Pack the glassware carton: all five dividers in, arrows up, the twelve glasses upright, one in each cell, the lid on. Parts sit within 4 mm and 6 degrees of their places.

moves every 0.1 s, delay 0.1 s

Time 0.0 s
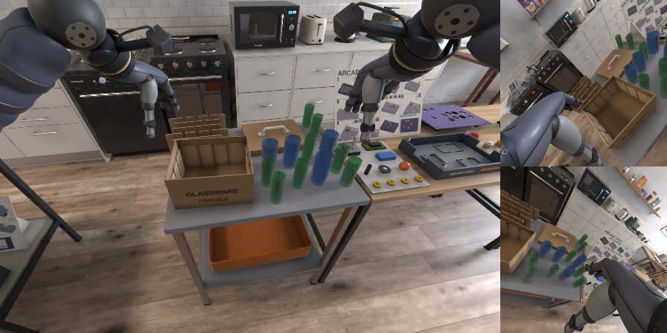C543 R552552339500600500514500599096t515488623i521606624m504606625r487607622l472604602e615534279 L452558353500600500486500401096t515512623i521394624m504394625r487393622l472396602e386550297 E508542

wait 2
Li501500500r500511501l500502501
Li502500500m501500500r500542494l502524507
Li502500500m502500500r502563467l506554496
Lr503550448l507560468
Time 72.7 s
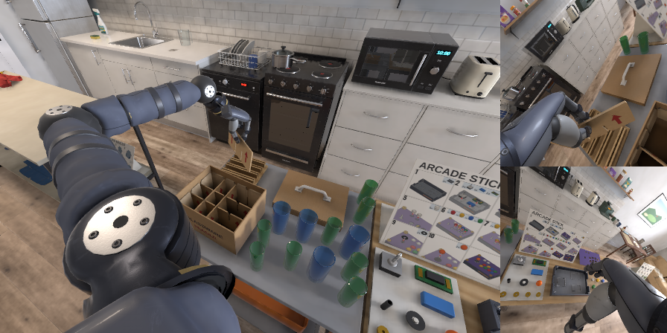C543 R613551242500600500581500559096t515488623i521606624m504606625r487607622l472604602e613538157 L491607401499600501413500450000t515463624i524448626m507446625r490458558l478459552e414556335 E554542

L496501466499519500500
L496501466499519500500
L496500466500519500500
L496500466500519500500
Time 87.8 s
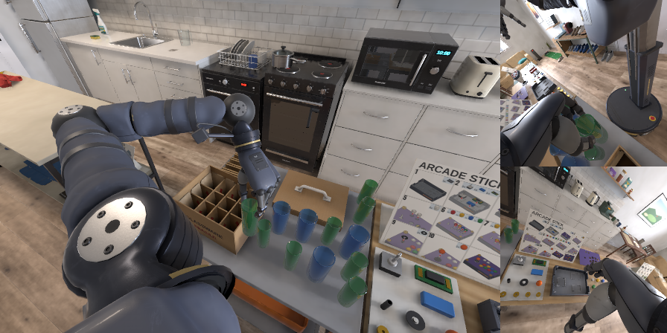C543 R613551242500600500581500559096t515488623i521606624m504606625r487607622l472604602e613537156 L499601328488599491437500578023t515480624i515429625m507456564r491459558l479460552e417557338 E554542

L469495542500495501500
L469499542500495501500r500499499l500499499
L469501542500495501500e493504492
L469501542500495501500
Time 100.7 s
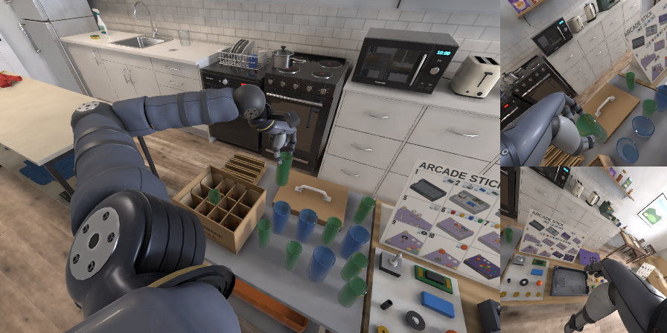C543 R613551242500600500581500559096t515488623i521606624m504606625r487607622l472604602e613537156 L523598368512599489431500428023t515480624i515427625m507455563r490458556l478458551e421559341 E554542

L447501492
L447501491
L447501492499501501500e476526455
L452500493499502501500e483523460
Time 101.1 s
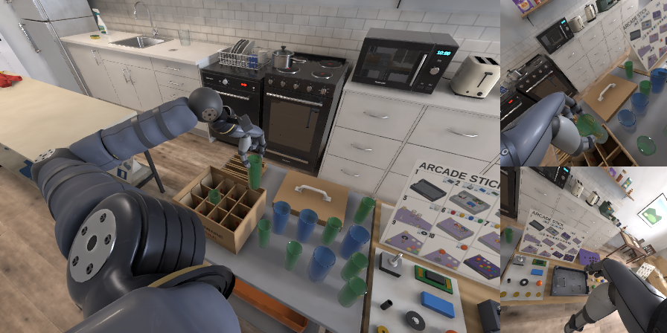C543 R613551242500600500581500559096t515488623i521606624m504606625r487607622l472604602e613537156 L500599364512599490430501429023t515480624i515427625m507455563r490458556l478458551e406574322 E554542

L458501494e487517465
L469508496e491512472
L480515498
L491517499500501501500
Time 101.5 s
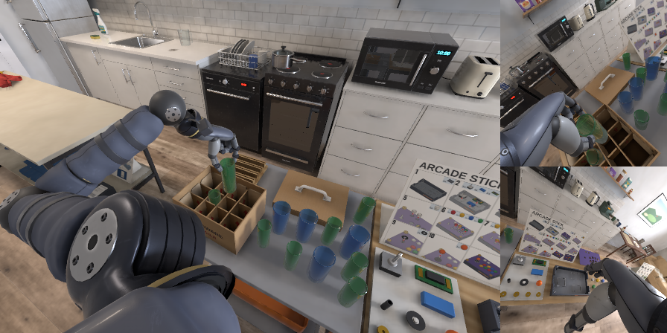C543 R613551242500600500581500559096t515488623i521606624m504606625r487607622l472604602e613537156 L483600361512599489429501430023t515480624i515427625m507455563r490458556l478458551e400582306 E554542

L497515500
L499510500
L499505500
hold
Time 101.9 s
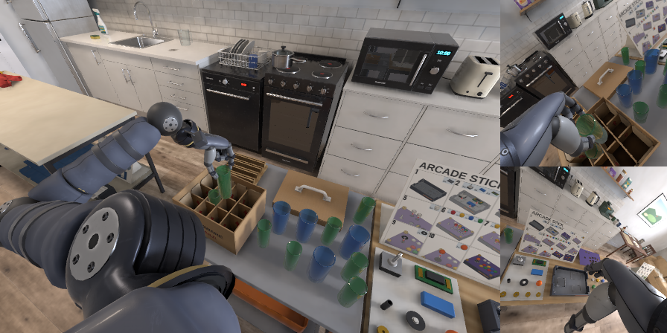C543 R613551242500600500581500559096t515488623i521606624m504606625r487607622l472604602e613537156 L480606361511599489428500431023t515480624i515427625m507455563r490458556l478458551e399584302 E554542

hold
hold
hold
hold
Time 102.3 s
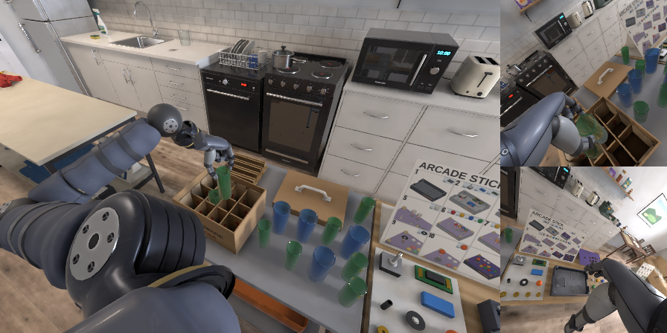C543 R613551242500600500581500559096t515488623i521606624m504606625r487607622l472604602e613537156 L480607361511599489428500431023t515480624i515427625m507455563r490458556l478458551e399584302 E554542

L501499499
hold
hold
L500500500
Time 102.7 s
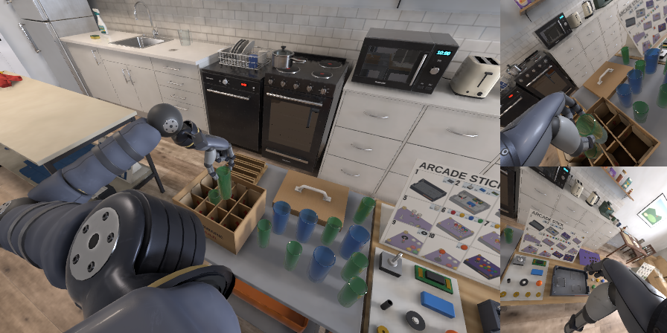C543 R613551242500600500581500559096t515488623i521606624m504606625r487607622l472604602e613537156 L480607361511599489428500431023t515480624i515427625m507455563r490458556l478458551e399584302 E554542

hold
L500501500
L500509500e501505497
L500518500e501507494
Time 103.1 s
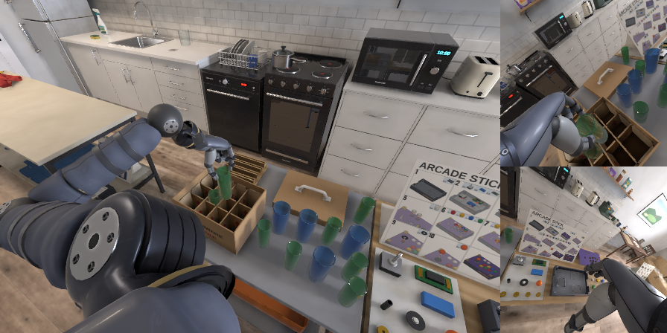C543 R613551242500600500581500559096t515488623i521606624m504606625r487607622l472604602e613537156 L480607361511599489428500431023t515480624i515427625m507455563r490458556l478458551e399584302 E554542

L500524500e500506492
L500526500e499505492
L500528500e498501493
L500529499e494489496
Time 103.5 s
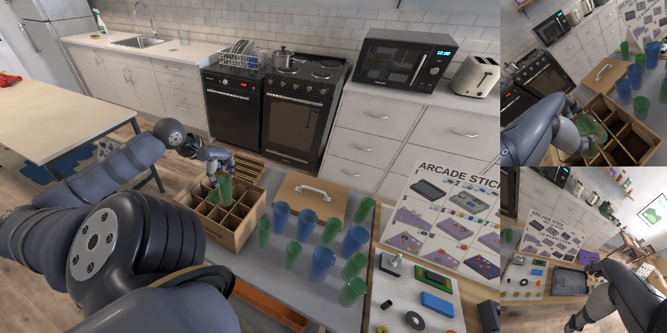C543 R613551242500600500581500559096t515488623i521606624m504606625r487607622l472604602e613537156 L480617361511599489428500431023t515479624i515427625m507455563r490458556l478458551e399586299 E554542

L500531499e492480500
L499532500e495484502
L499528500e497489503
L500523500e498489505
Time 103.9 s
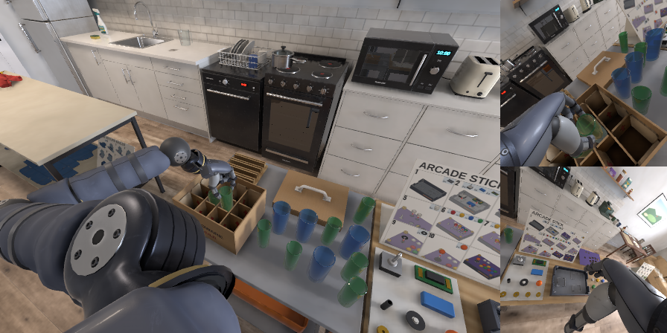C543 R613551242500600500581500559096t515488623i521606624m504606625r487607622l472604602e613537156 L480630361511599489428500431023t515480624i515427625m507455563r490458556l478458551e396581299 E554542

L500519500t499486497
L500516500
L500510500
L500505500
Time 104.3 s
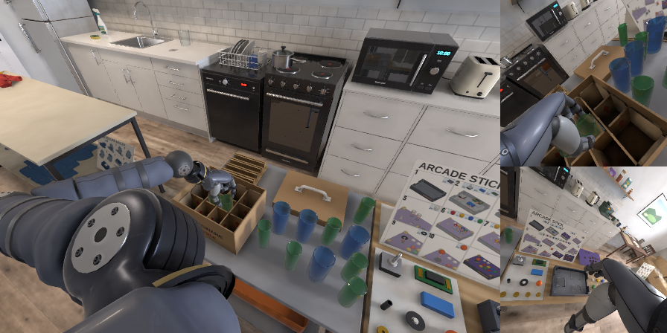C543 R613551242500600500581500559096t515488623i521606624m504606625r487607622l472604602e613537156 L480640361511599489428500431023t514479624i515427625m507455563r490458556l478458551e396578301 E554542

hold
Lt502486497
hold
hold
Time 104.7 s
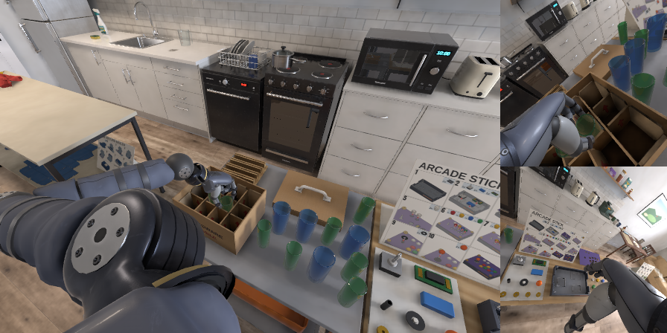C543 R613551242500600500581500559096t515488623i521606624m504606625r487607622l472604602e613537156 L480641361511599489428500431023t514479624i515427625m507455563r490458556l478458551e396578301 E554542

Lt500493499i501507499
Lt499500500i500501500
Lt499501500i500498500
Lt500502500i500497500
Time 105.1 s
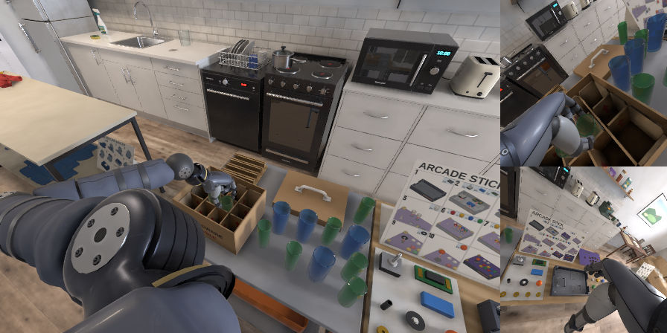C543 R613551242500600500581500559096t515488623i521606624m504606625r487607622l472604602e613537156 L480641361511599489428500431025t514481624i515426625m507455563r490458556l478458551e396578301 E554542

L500501500
Lt500501500
L500494500
L500481500
L502468499e498495499
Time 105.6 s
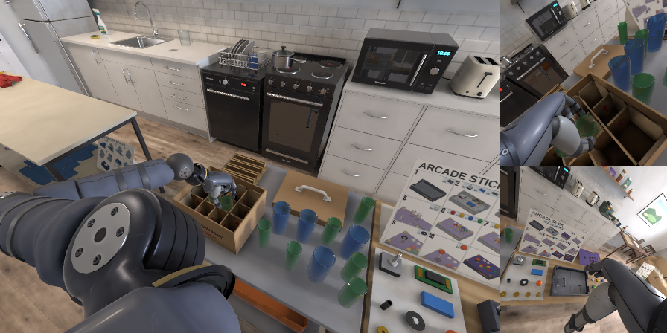C543 R613551242500600500581500559096t515488623i521606624m504606625r487607622l472604602e613537156 L480640361511599489428500431028t514482624i515424625m507455563r490458556l478458551e396578301 E554542

L507458499m500501503r500501502l500501502e499495503
L519461500500501500500t501501500m500501507r500501504l501503503e504494516
L537475500501502501500m500502507r501503505l501502505e512493534
L550489501501503501500m500500506r500501506l500501503e520491548
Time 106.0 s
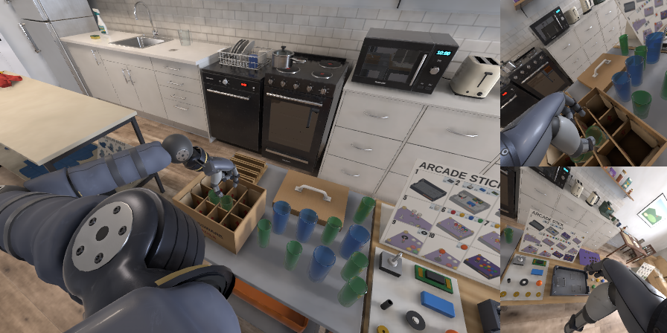C542 R613551242500600500581500559096t515488623i521606624m504606625r487607622l472604602e613537157 L484624361511599489428500431028t514483624i515424625m507456566r490459558l478460553e396575303 E554542

L555497501501503501500m500500504l500500502e527487554
L555499500502503502500m500500503r500499503l500500502e532477556
L554499500502503501500r500500502e539466556
L554500499502503501500r500500502l501500502e545463553
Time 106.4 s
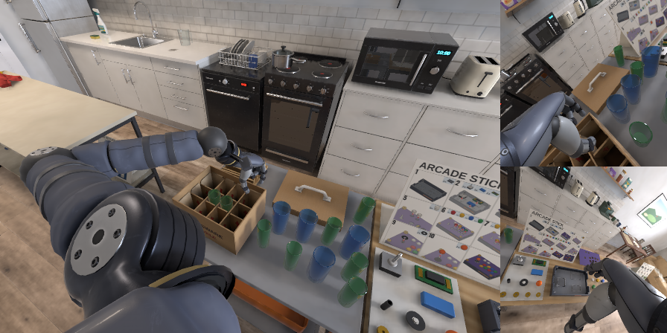C543 R613551242500600500581500559096t515488623i521606624m504606625r487607622l472604602e613537156 L506622361508599491425500434028t515483624i515424625m507457573r490460564l478461557e407569326 E554542

L555500499502503501500
L556499499502504500500l501500502
L555500499502504500500l500500501
L555500499502503501500e557485527
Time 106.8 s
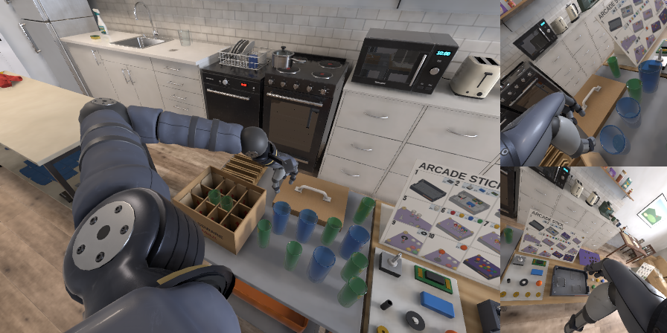C543 R613551242500600500581500559096t515488623i521606624m504606625r487607622l472604602e613537156 L530622361506600493421500438028t515483624i515424625m507457574r490460566l479461559e429555347 E554542

L555499500502503501500e559489521
L554499500502503501500e559489515
L554499499502503501500
L554499499502503501500
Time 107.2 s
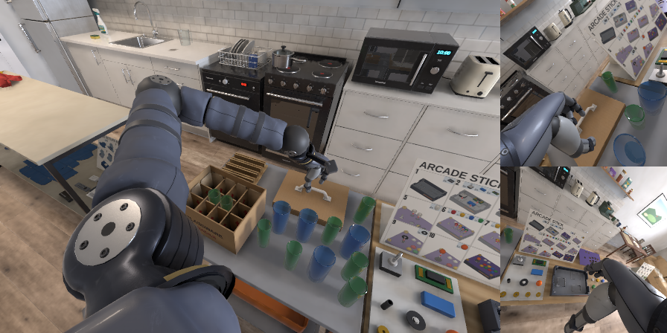C543 R613551242500600500581500559096t515488623i521606624m504606625r487607622l472604602e613537156 L554621361503600495418500442028t515483624i515424625m507457574r490460566l479461559e455548356 E554542

L554499499502503500500
L554499500502503500500
L554500500502503501500e554499494
L552502500502503501500e553499490
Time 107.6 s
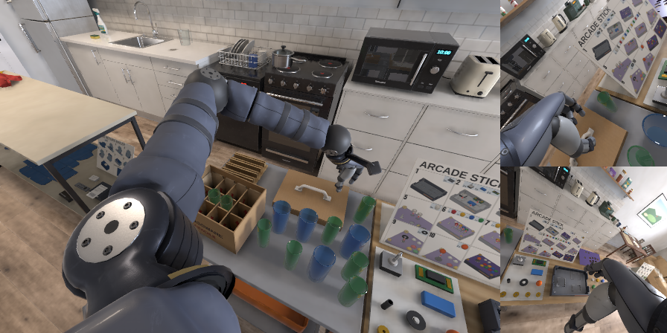C543 R613550242500600500581500559096t515488623i521606624m504606625r487607622l472604602e613537157 L578621361502600497416500446028t515483624i515424625m507457574r490460566l479461559e480546357 E554542

L549505500502503500500e549505488
L537512500502502500500e536511489
L519518501501501500500e521512493
L505519502e509511497
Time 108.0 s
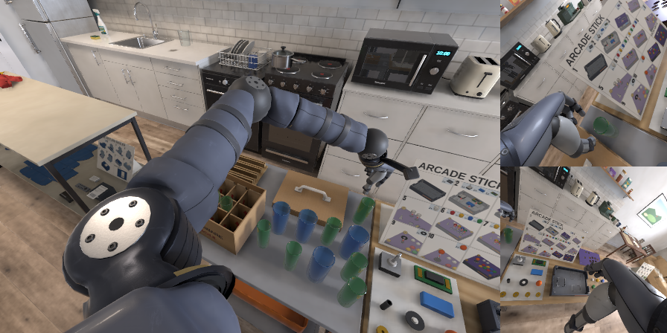C543 R613552242500600500581500559096t515488623i521606624m504606625r487607622l472604602e613537156 L598624361500600499414500450028t515483624i515424625m507457574r490460566l479461559e501549353 E554542

L500511502e503505499
L499505501
hold
hold
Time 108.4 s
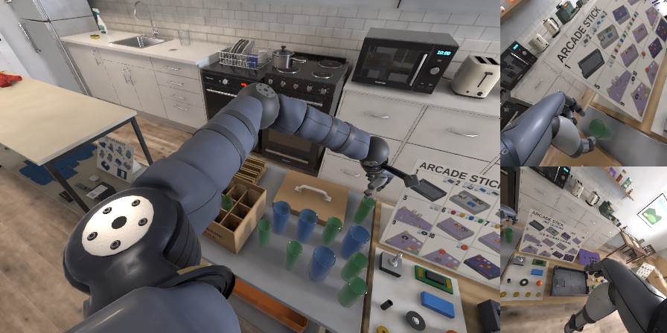C543 R613551242500600500581500559096t515488623i521606624m504606625r487607622l472604602e613537156 L600629361500600499413500450028t515483624i515424625m507457574r490460566l479461559e504551351 E554542

hold
hold
hold
hold
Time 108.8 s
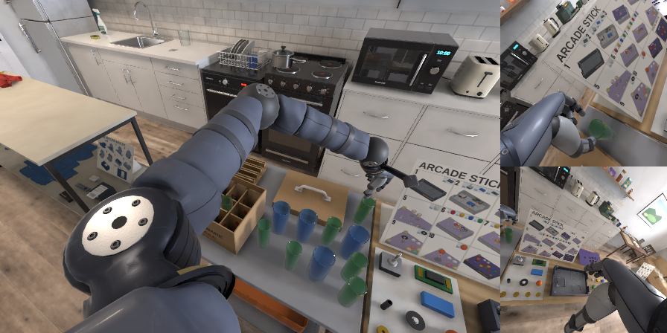C543 R613551242500600500581500559096t515488623i521606624m504606625r487607622l472604602e613537156 L600630361500600500413500450028t515483624i515424625m507457574r490460566l479461559e503551352 E554542

hold
L499500500
hold
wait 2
L500510500t500503500i500496500
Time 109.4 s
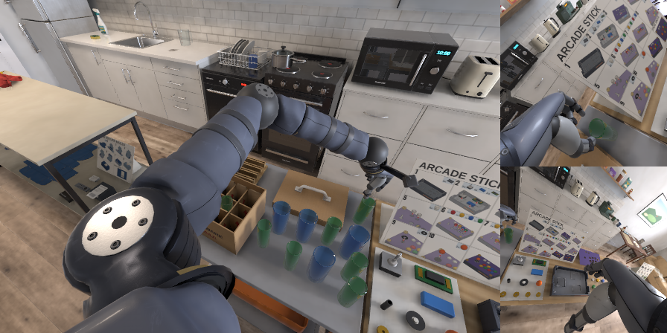C543 R613551242500600500581500559096t515488623i521606624m504606625r487607622l472604602e613537156 L599630361500600500413500450028t515483624i515424625m507457574r490460566l479461559e503551352 E554542

L500520500
L499526500
L500524500
L500517500
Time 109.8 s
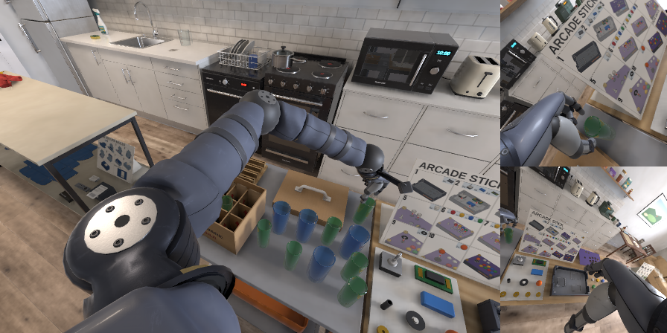C543 R613551242500600500581500559096t515488623i521606624m504606625r487607622l472604602e613537156 L599638361500600500413500450032t515486624i515420625m507457574r490460566l479461559e505557351 E554542

L499508499
L500502500
hold
L500500500
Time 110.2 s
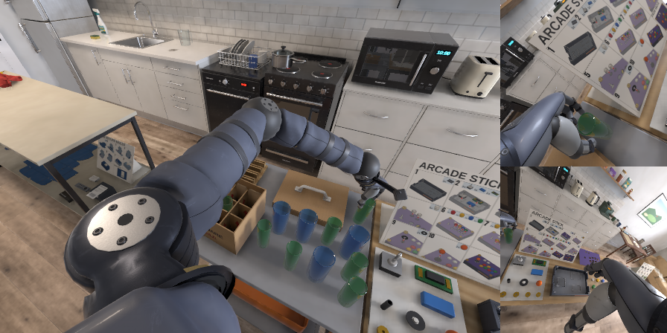C543 R613551242500600500581500559096t515488623i521606624m504606625r487607622l472604602e613537156 L599642361500600500413500450032t515486624i515420625m507457574r490460566l479461559e505558351 E554542

hold
Lt500495500i500504500
Lt500494500i500505500
Li500505500
Lt500496500i500505500
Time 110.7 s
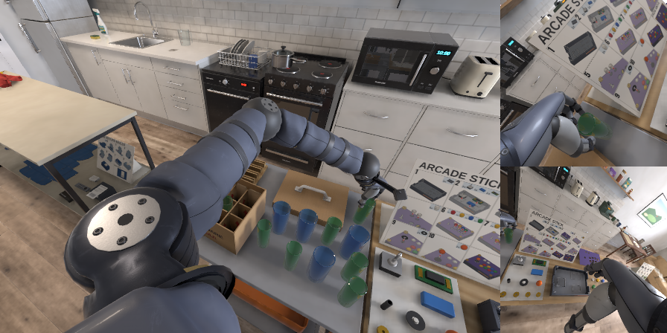C543 R613551242500600500581500559096t515488623i521606624m504606625r487607622l472604602e613537156 L599642361500600500413500450026t515481624i515424625m507457574r490460566l479461559e505559351 E554542

Lt500497500i500505500
Lt500501500i500501500
Lt501496499i501505499r500500499
Lt501490498i502510498m500500497r500500497l501500498
L500498500t501486497i502514497
L500487500t501487498m500500497r500500497l501499497e499490501
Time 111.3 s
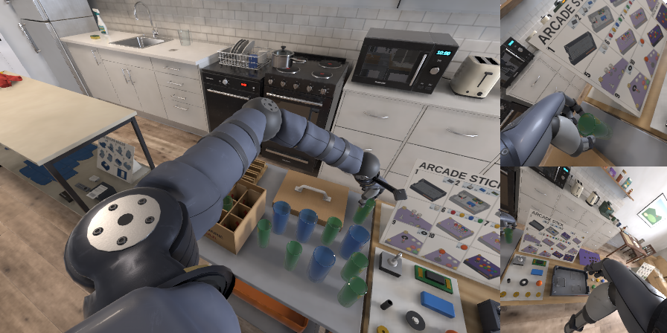C543 R613551242500600500581500559096t515488623i521606624m504606625r487607622l472604602e613537156 L599642361500600500413500450023t515479624i515427625m507457572r490460564l479461558e505558351 E554542

L500473500t501486498m500500497r500500497e496483503
L500458499m500500497r500500497l501500498e492476503
L499449499i501514497m500500497r500500497l500500498e490473503
L498444499m500500497l500500498e490472502
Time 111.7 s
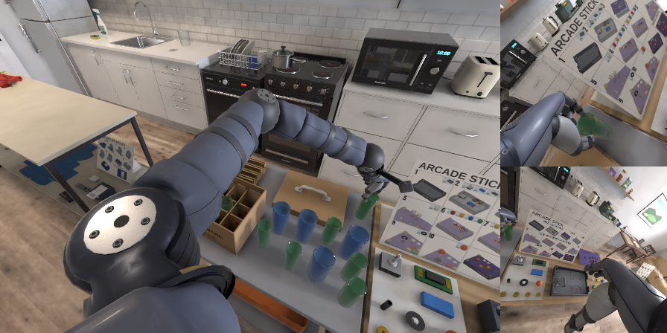C543 R613551242500600500581500559096t515488623i521606624m504606625r487607622l472604602e613537156 L599631361500600500413500450022t515479624i515427625m507457569r490460561l479460556e503552351 E554542

L495444500500501500500m500500497r500499497l500500498e487472502
L485448502
L473454503m500499498r500499498l500499498
L459468504
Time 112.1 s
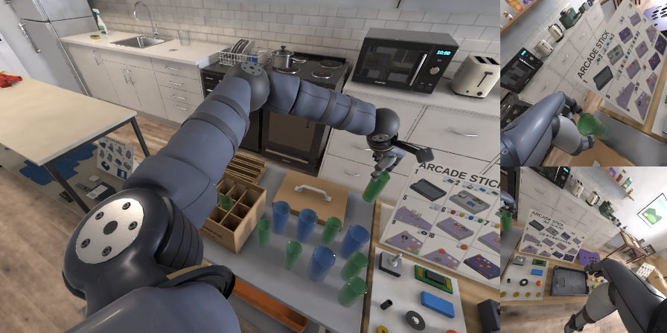C543 R613551242500600500581500559096t515488623i521606624m504606625r487607622l472604602e613537156 L596608362501600500413501451022t515479624i515427625m507457565r490459558l479460553e496540353 E554542

L449482505
L445493506m500499498r499499499l500499499
L444498506e444504503
L443501506e444507499
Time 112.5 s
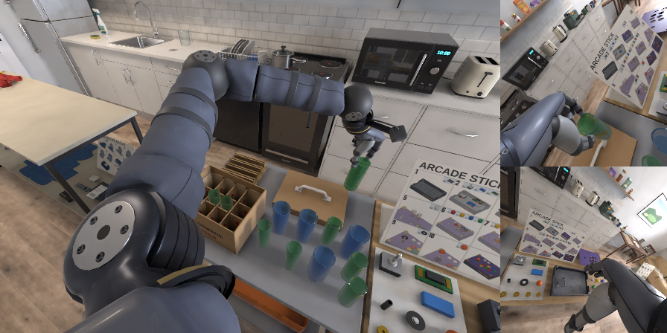C543 R613551242500600500581500559096t515488623i521606624m504606625r487607622l472604602e613537156 L577598364501600500413501451022t515479624i515427625m507456563r490458557l478459552e475538356 E554542

L444501505e443511495
L443501505
L443500506
L443500506
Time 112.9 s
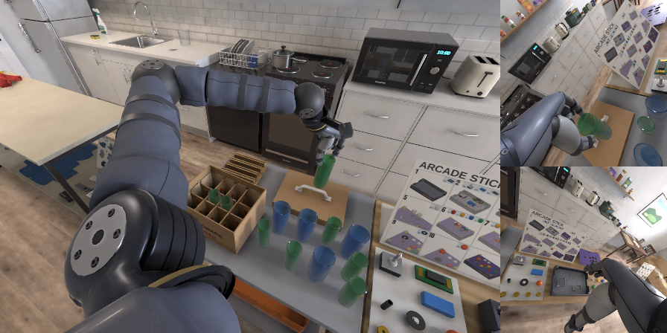C543 R613551242500600500581500559096t515488623i521606624m504606625r487607622l472604602e613537156 L552598366501600500413501451023t515479624i515427625m507455562r490458556l478458551e450543354 E554542

L443501506500501501500
L444500506
L444500506
L444500506
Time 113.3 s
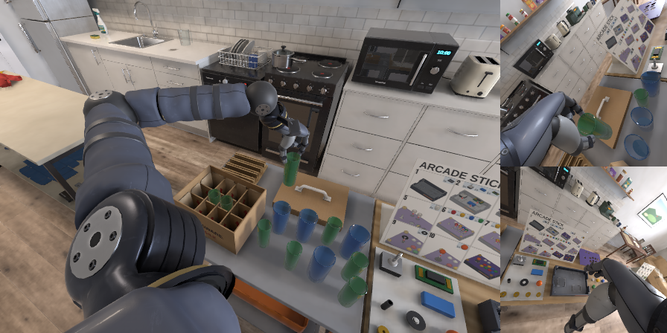C543 R613551242500600500581500559096t515488623i521606624m504606625r487607622l472604602e613537156 L525598369501600500413501451023t515479624i515427625m507455562r490458556l478458551e422558341 E554542

L443501506
L443501506e468531462
L443500506e475529463
L444500506e478525463
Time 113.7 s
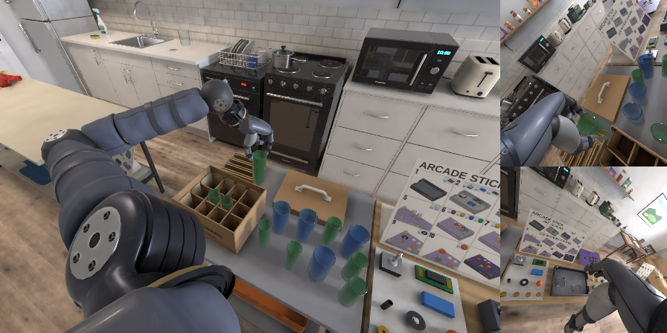C543 R613551242500600500581500559096t515488623i521606624m504606625r487607622l472604602e613537156 L503598371501600501413501451023t515479624i515427625m507455562r490458556l478458551e410568329 E554542

L443500506e481520464
L443500506e485517467
L444500506e489514471
L448500505e492510476
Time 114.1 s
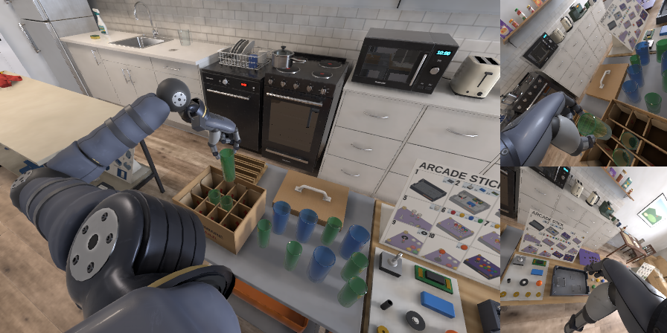C543 R613551242500600500581500559096t515488623i521606624m504606625r487607622l472604602e613537156 L476598373501600501413501451023t515479624i515427625m507455562r490458556l478458551e401580310 E554542

L454501505e494507480
L465507504e496506485
L477513503
L488516501
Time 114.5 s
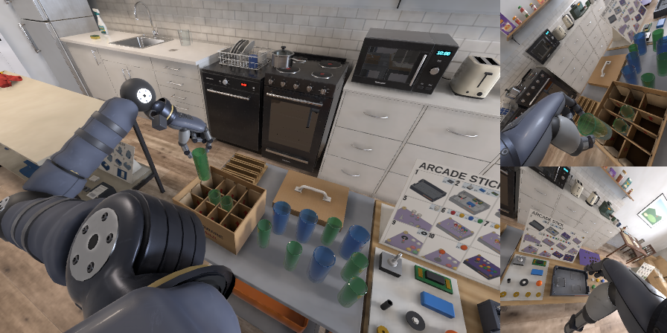C543 R613551242500600500581500559096t515488623i521606624m504606625r487607622l472604602e613537156 L460600375501600501413501451023t515479624i515427625m507455562r490458556l478458551e399583304 E554542

L497515500
L500511500
L500505500
L500501500
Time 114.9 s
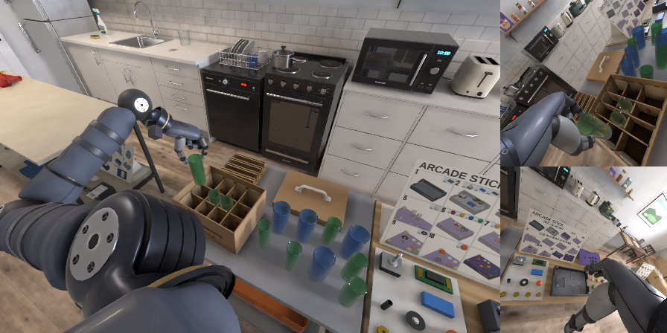C543 R613551242500600500581500559096t515488623i521606624m504606625r487607622l472604602e613537156 L456606375500600500413500451023t515479624i515427625m507455562r490458556l478458551e398584301 E554542

L500500500
Lt500486497r500499499
hold
hold
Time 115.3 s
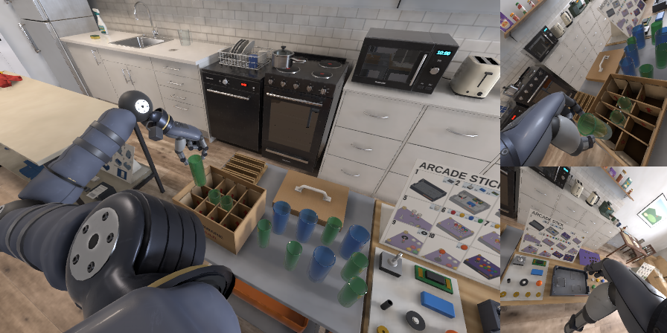C543 R613551242500600500581500559096t515488623i521606624m504606625r487607622l472604602e613537156 L456607375500600500413500451023t515479624i515427625m507455562r490458556l478458551e398584301 E554542

hold
L501499499
hold
hold
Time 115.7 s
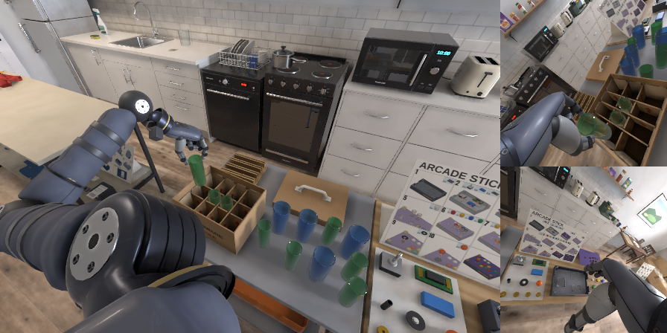C543 R613551242500600500581500559096t515488623i521606624m504606625r487607622l472604602e613537156 L457607375500600500413500451023t515479624i515427625m507455562r490457556l478458551e398584301 E554542

hold
L499509501
L499519503500501500500e502506498
L499524502e502509495
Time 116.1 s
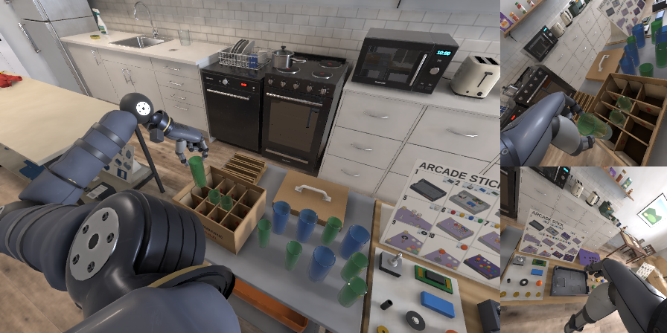C543 R613551242500600500581500559096t515488623i521606624m504606625r487607622l472604602e613537156 L456609376500600500413500451023t515479624i515427625m507455562r490457556l478458551e398584300 E554542

L500526501e502508495
L500528500e501508493
L500529499e502508494
L500531499e502508494
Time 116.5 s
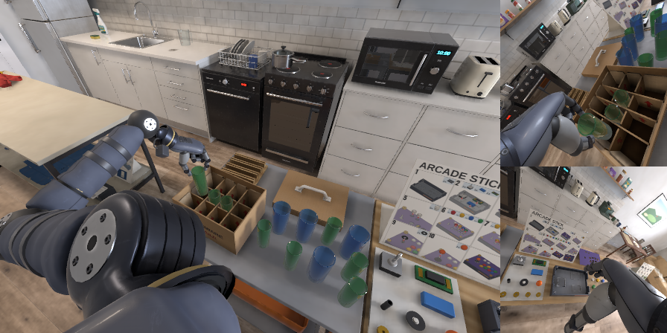C543 R613551242500600500581500559096t515488623i521606624m504606625r487607622l472604602e613537156 L456621376500600500412500452023t515479624i515427625m507455562r490457556l478458551e399588298 E554542

L500532499e499501495
L500528500e497495498
L499523500e498496499
L500519500e498494501
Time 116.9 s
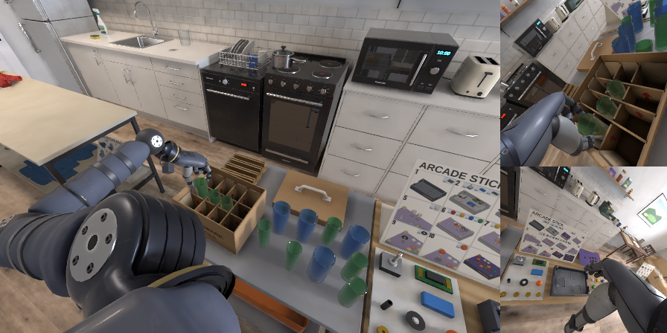C543 R613551242500600500581500559096t515488623i521606624m504606625r487607622l472604602e613537156 L456634376500600500412500452023t515479624i515427625m507455562r490457556l478458551e399588296 E554542

L500516499e497491502
L500511499e497492502
L500505500e499498501
L500501500
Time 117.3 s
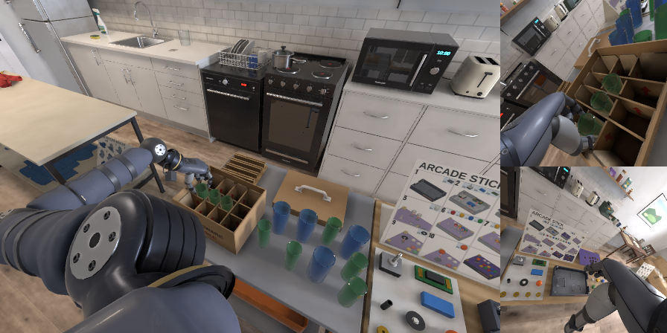C543 R613551242500600500581500559096t515488623i521606624m504606625r487607622l472604602e613537156 L456641376500600500412500452023t514479624i515427625m507455562r490457556l478458551e398585297 E554542

hold
hold
L500501500t501493499i501507499
Lt501500500i500501500
Lt500502500i500499500
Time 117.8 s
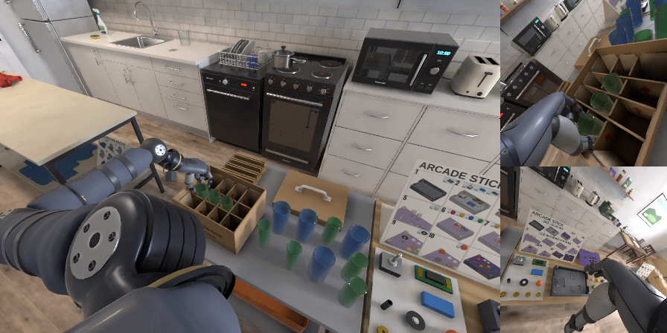C543 R613551242500600500581500559096t515488623i521606624m504606625r487607622l472604602e613537156 L456641376500600500412500452023t514479624i515427625m507455562r490457556l478458551e398586297 E554542

Lt500503500i500497500
hold
hold
L500493500
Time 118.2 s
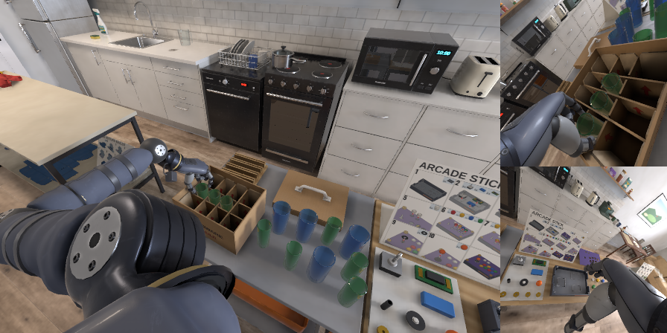C543 R613551242500600500581500559096t515488623i521606624m504606625r487607622l472604602e613537156 L456641376500600500412500452028t514482624i515424625m507455562r490457556l478458551e398586297 E554542

L500481500
L502468498500501500500
L505458496500503500500t500501500m500501502r500501502l500501501e497490502
L513461490499507500500m500501507r500501504l500501504e499492505
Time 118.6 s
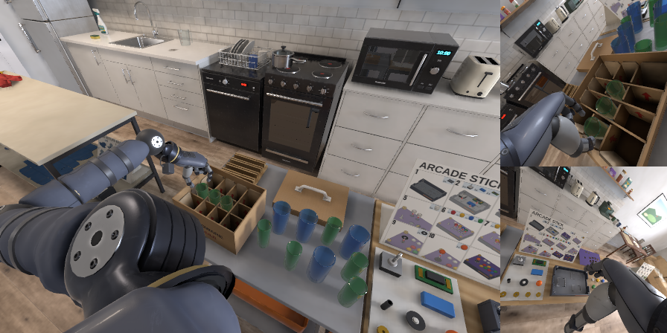C543 R613551242500600500581500559096t515488623i521606624m504606625r487607622l472604602e613537156 L457631376500600500412500453028t514482624i515424625m507455562r490457556l478458551e397583297 E554542

L524475482499513500500m500501509l500501503e500494507
L532489476500517500500m500501507r500501506l501501505e501496509
L534496475500518500500m500500505r500500504e502498510
L534499474499519500500t501500500r500499503l500500503e504499513
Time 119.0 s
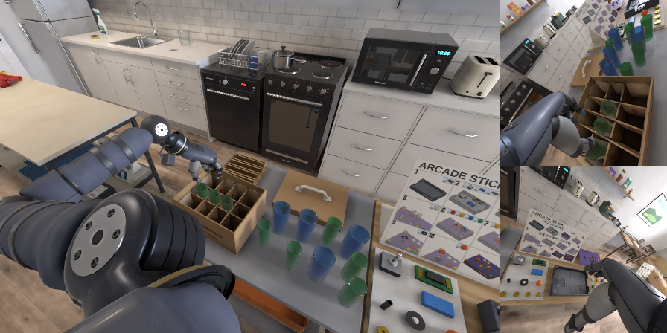C543 R613551242500600500581500559096t515488623i521606624m504606625r487607622l472604602e613537156 L468621367500600501404500471028t514483624i515424625m507457572r490459562l478460556e397580300 E554542

L533500474499519500500r500500502l500500502
L533500475500518500500
L533500475500518499500e508496520
L534500474499518499500m499500501r500501501l501500501e509496522
